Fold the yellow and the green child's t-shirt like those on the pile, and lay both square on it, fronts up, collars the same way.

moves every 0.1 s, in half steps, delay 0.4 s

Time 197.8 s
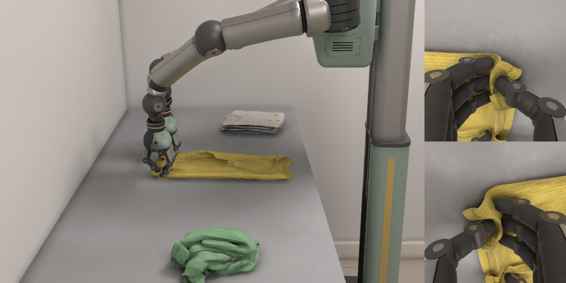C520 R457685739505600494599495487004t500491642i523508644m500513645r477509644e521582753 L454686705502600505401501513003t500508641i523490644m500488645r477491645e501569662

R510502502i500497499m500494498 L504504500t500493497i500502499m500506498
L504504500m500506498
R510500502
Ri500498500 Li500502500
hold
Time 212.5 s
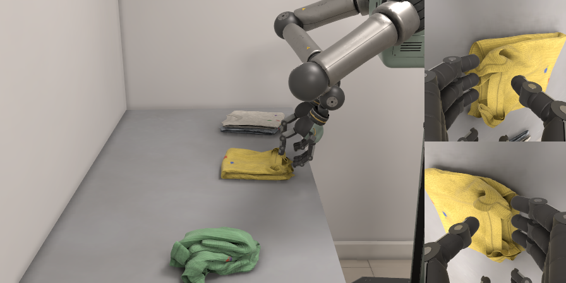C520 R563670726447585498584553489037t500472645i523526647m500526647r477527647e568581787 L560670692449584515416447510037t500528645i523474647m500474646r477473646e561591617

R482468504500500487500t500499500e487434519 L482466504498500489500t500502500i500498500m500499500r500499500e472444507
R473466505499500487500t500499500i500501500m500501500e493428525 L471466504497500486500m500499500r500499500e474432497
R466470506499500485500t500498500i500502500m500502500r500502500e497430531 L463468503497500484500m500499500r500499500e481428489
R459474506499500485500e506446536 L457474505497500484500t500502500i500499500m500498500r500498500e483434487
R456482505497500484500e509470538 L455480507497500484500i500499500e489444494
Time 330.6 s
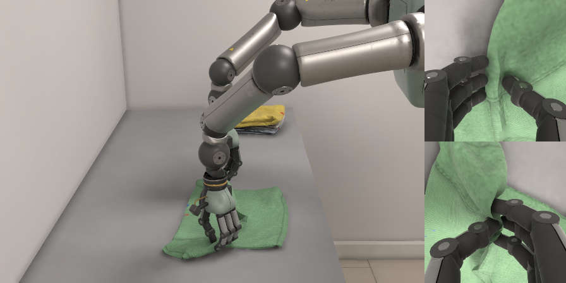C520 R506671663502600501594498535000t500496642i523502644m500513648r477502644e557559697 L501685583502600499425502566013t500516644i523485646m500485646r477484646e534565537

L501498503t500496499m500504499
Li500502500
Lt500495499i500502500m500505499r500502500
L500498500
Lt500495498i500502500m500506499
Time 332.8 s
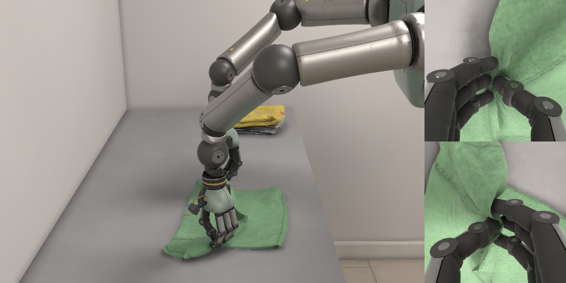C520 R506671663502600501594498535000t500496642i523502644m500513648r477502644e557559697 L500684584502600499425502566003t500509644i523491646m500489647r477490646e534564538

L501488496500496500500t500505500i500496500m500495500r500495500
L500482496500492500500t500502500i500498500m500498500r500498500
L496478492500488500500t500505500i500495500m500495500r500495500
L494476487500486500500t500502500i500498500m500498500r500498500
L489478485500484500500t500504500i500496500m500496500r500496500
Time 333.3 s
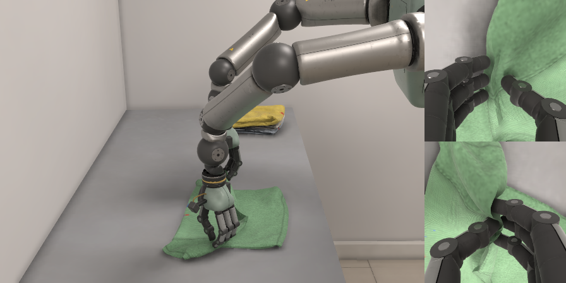C520 R506671663502600501594498535000t500496642i523502644m500513648r477502644e557559697 L500683584502600499425502566014t500517645i523485646m500485647r477485647e534563537

L485482484500484500500t500502500i500498500m500498500r500498500
L481488482500484500500t500504500i500496500m500496500r500496500
L478492483500484500500t500502500i500498500m500499500r500498500
L478494483500484500500t500504500i500497500m500497500r500497500
L481496482500486500500t500502500m500498500
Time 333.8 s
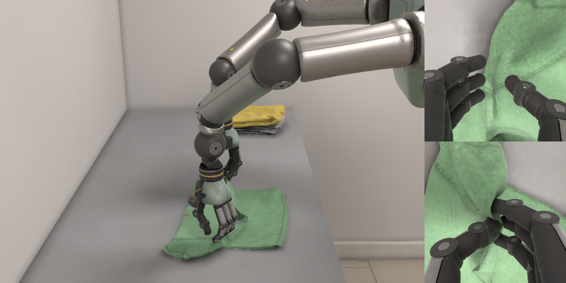C520 R506671663502600501594498535000t500496642i523502644m500513648r477502644e557559697 L498677581502600499417502556024t500521645i523480646m500480647r477480647e534561534

L483498483500488500500t500503500i500497500m500497500r500497500
L487500489499490502500r500498500
L495500496499494502500i500499500
L501498498
hold
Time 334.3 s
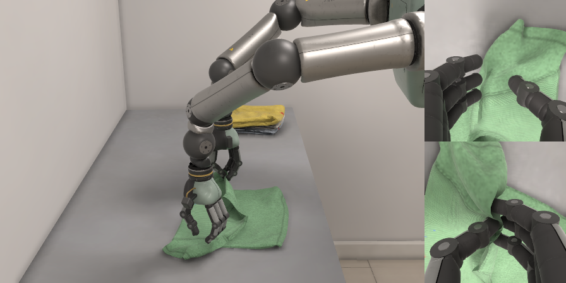C520 R506671663502600501594498535000t500496642i523502644m500513648r477502644e557559697 L492676577502600499410502543031t500525645i523476646m500477647r477476647e534561534

hold
L500504500
L500512500500502500500
L502516501
L500518500500502500500
L500518500500502500500
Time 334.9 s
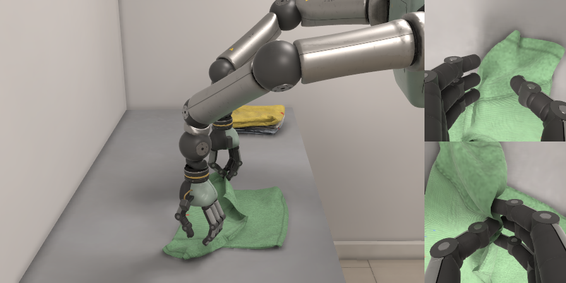C520 R506671663502600501594498535000t500496642i523502644m500513648r477502644e557559697 L490676576501600499408501540034t500527645i523475646m500475647r477475647e534562534

L499518502500502500500
L499516502500502500500
L502512501500502500500
L503506499
hold
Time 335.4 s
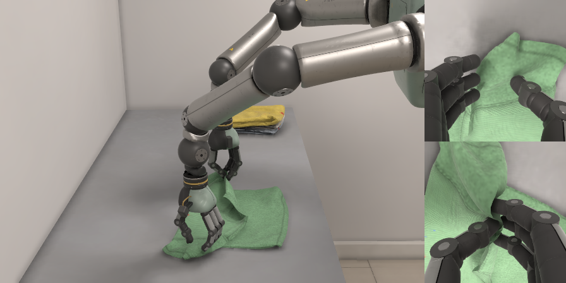C520 R506671663502600501594498535000t500496642i523502644m500513648r477502644e557559697 L489681576502600499409502542034t500527645i523475646m500475647r477475647e535566537

hold
hold
L502498501
L502500501
L503502499
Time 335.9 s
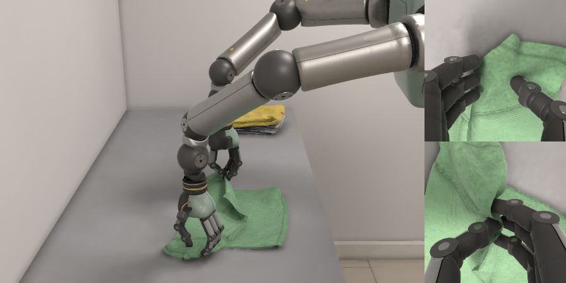C520 R506671663502600501594498535000t500496642i523502644m500513648r477502644e557559697 L489684576502600499410502543034t500527645i523475646m500475647r477475647e535567538

L503504499
L503504499
L504504500
L504502500
L503502499
L503504499
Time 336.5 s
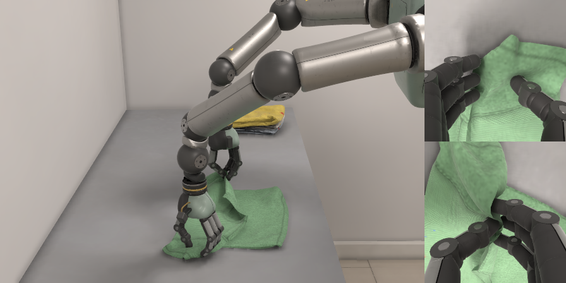C520 R506671663502600501594498535000t500496642i523502644m500513648r477502644e557559697 L489685577502600499410502543034t500527645i523475646m500475647r477475647e535568539

hold
hold
hold
L504504500
hold
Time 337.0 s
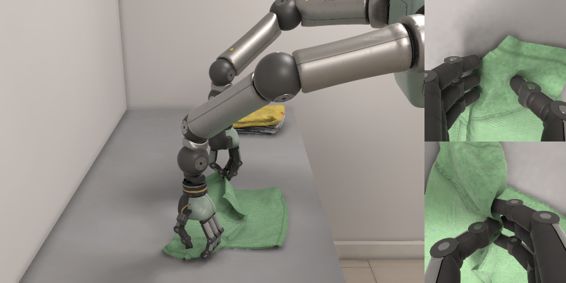C520 R506671663502600501594498535000t500496642i523502644m500513648r477502644e557559697 L489686577501600499410502543034t500526645i523475646m500475647r477475647e535569539

Lt500501501
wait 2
L505504498502500501500t500502501
L505504498501500503500
L505502498501500503500
hold
L503504499t500499500
L500504500t500494498i500502499m500503499r500502499
L500502500t500489497i500505499m500505499r500505499
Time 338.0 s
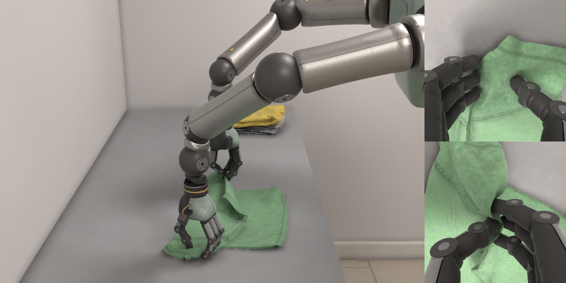C520 R506671663502600501594498535000t500496642i523502644m500513648r477502644e557559697 L489686577500600500410500543034t500527645i523475646m500475647r477475646e535568537

L500502500t500487496i500506499m500507499r500507499
Li500506499
L500502500t500492498i500505499m500505499r500505499
L500502500i500505499m500505499r500505499
L500502500t500495499
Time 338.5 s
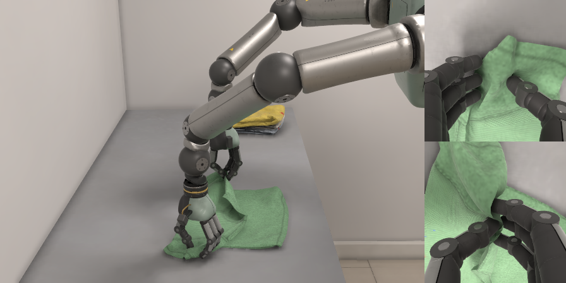C520 R506671663502600501594498535000t500496642i523502644m500513648r477502644e557559697 L488686577500600500410500543021t500518643i523479646m500479645r477479646e535569538

L500502500i500504500m500503500r500504500
L500502500t500497499m500503500r500503500
L500502500t500497500i500503500r500503500
L500502500t500497500m500503500r500503500
L500502500t500497500i500502500
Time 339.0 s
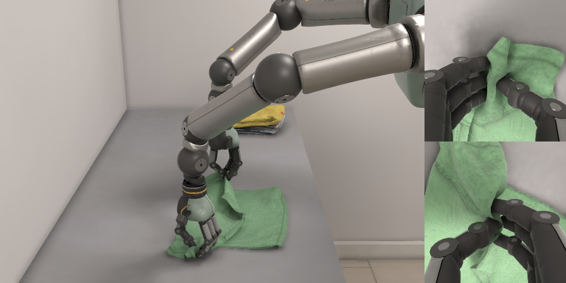C520 R506671663502600501594498535000t500496642i523502644m500513648r477502644e557559697 L488686577500600500410500543007t500510641i523485645m500486644r477485644e535569539

L500502500t500497499i500502500m500503500r500502500
L500504500t500496499i500503500r500502500
L500504500m500504500r500502500
L498502499r500502500
Lt500496499i500502500r500502500
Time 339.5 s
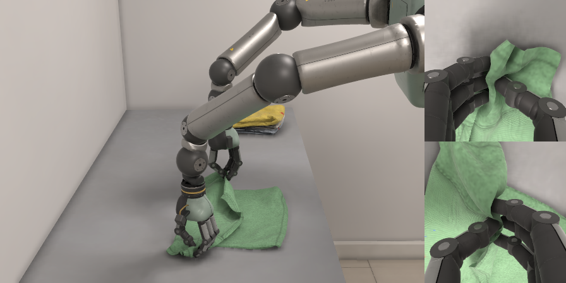C520 R506671663502600501594498535000t500496642i523502644m500513648r477502644e557559697 L487686577500600500410500543003t500508641i523488645m500488644r477488644e535570540

Lm500505499r500502500
Lt500495498r500502500
Li500502499r500502500
L501502498t500495498r500502500
Lr500502500
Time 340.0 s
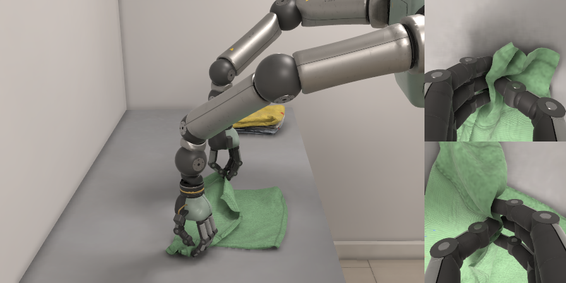C520 R506671663502600501594498535000t500496642i523502644m500513648r477502644e557559697 L486686578500600500410500543002t500507642i523491645m500488645r477491644e535570541

L503502499m500506499
hold
Lt500494498
hold
R500496500500502500500 L503500499r500502500
R497492501500506500500 L503494499500498500500i500502500
R496488500502510501500 L505484498500494500500m500507499
R496484500502512501500 L505474498500490500500t500494497r500502499
R496480500499514502500 L505468498500488500500t500493497i500502500m500508498r500502499
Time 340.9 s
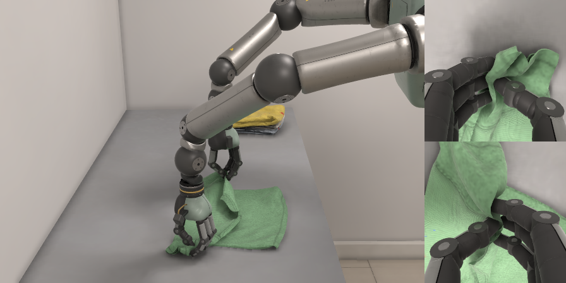C520 R506671663502600501594498534000t500496642i523502644m500513648r477502644e557559697 L486686578500600500410500543002t500507642i523492644m500488646r477492645e535570541

R495480502499516502500 L507466498500488500500r500502499
R492480504500516500500 L506466500500488500500
R490480503500516500500 L504468500500488500500
R491480501500516500500 L505468498500490500500
R491480501502516501500 L504466500500490500500
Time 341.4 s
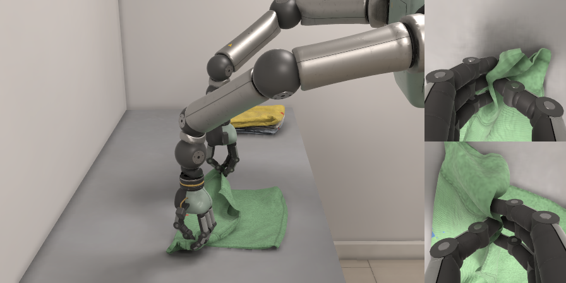C520 R504667663501600501597499522000t500496642i523502644m500513648r477502644e557557698 L487680578500600500406500535001t500507642i523494645m500488647r477493645e535566537

R491478501501516503500 L505466498500488500500
R493478502499516502500 L505466498500488500500t500493497
R492480504500516500500t500507497 L506466500500488500500
R493480502500516500500 L507468498498488499500m500509497r500502499
R494480500500516500500 L504468500500488500500
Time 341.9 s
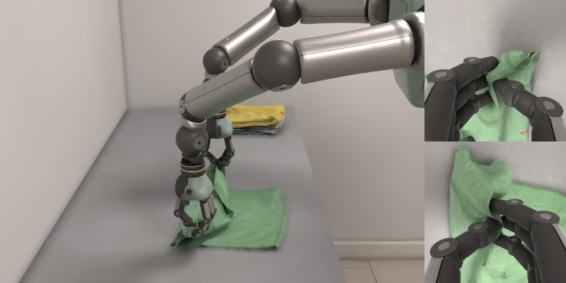C520 R501662664501600501600499507000t500496642i523502644m500513648r477502644e557555698 L487671578500600500403500524001t500507642i523494645m500488647r477493645e534561533

R493480502500516500500 L504468500500490500500r500502500
R493482502499512502500i500499500 L505472498501492498500i500501499
R495486502499510502500 L505478498501492498500
R499492502 L504486500500494500500
Lt500492497i500501500r500502499
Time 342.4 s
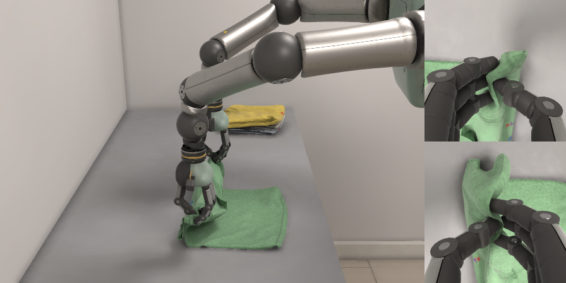C520 R498657665501600500600499492000t500496643i523502644m500513648r477502644e557554698 L488663578500600500401500514001t500506643i523494645m500488647r477494644e534556530

Rt500508497 L503498499
hold
R503498499502502501500r500499500
Rt500508496i500499500m500488496r500498500 Li500502500m500510497
R503496499500500500500
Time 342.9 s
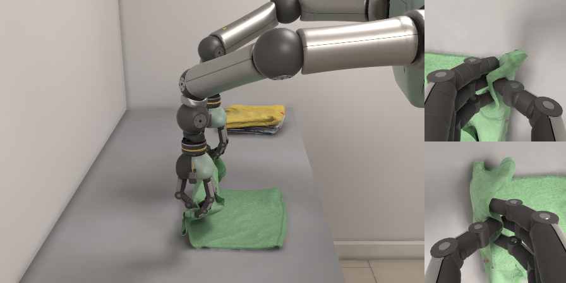C520 R497655665500600500599500487000t500496643i523502644m500513648r477502644e557553698 L488660578500600500400500509001t500506643i523495644m500487647r477494645e534555529

Rm500487495 Lt500492496r500502499
Lr500503499
Ri500498499
hold
Lm500511496
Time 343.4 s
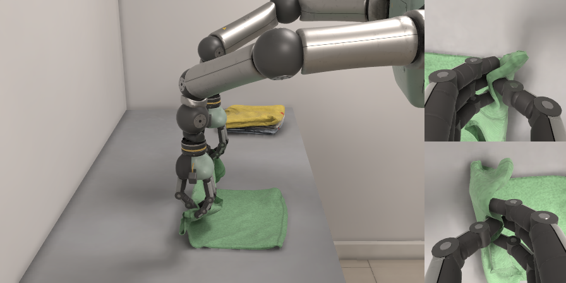C520 R497655665500600500599500487000t500496643i523501644m500513648r477501645e557553698 L488660577500600500400500510001t500506643i523496645m500487647r477495645e534555529

Ri500499500
hold
hold
Rr500499499
hold
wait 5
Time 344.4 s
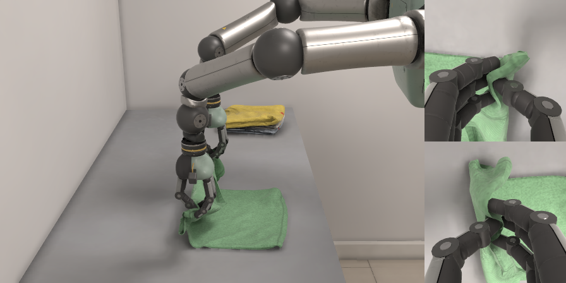C520 R497655665500600500599500487000t500497643i523500644m500513648r477501644e557553698 L489660578500600500400500510001t500506643i523496645m500487647r477496644e534555529

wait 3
B505500500
B513499499
B522499499
B530499499
B537500499
R500500500 B543500498
B545499498
B544499499
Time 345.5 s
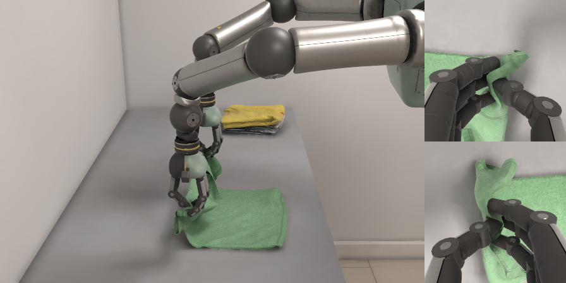C520 R489655667500600500599500487000t500497643i523500644m500513648r477501644e548554699 L480660579500600500400500510001t500506643i523496645m500487647r477496644e526555531

L506494500 B544499499
B541499498
B534499499
B527500499
B520500499
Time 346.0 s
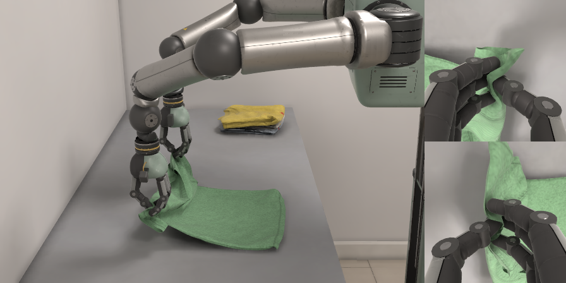C520 R465655671500600500599500486000t500497643i523500644m500513648r477501644e525553703 L456660583500600500401500510001t500506643i523496645m500487647r477496644e501555534

B512500500
hold
hold
hold
hold
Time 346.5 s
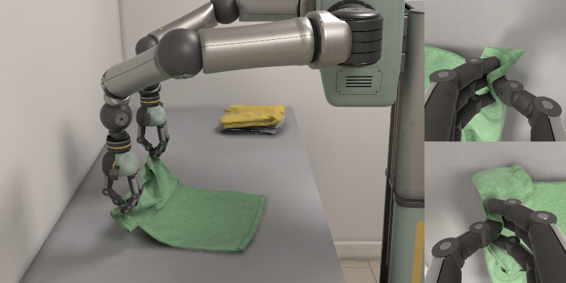C520 R452655673500600500599500486000t500497643i523500644m500513648r477500644e512553706 L442660586500600500401500511001t500506643i523496645m500487647r477496644e488555536

hold
hold
hold
R504496500
hold
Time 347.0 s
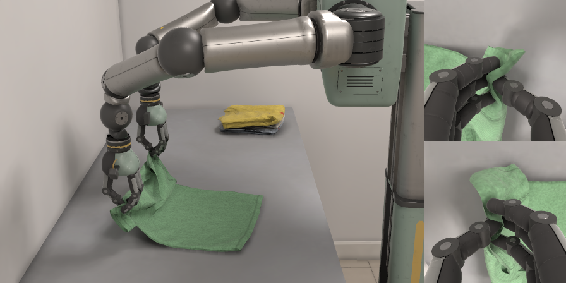C520 R452655673500600500599500486000t500497643i523500644m500513648r477501644e512553705 L442659586500600500401500511001t500506643i523496645m500487647r477496644e488555537

hold
hold
hold
hold
hold
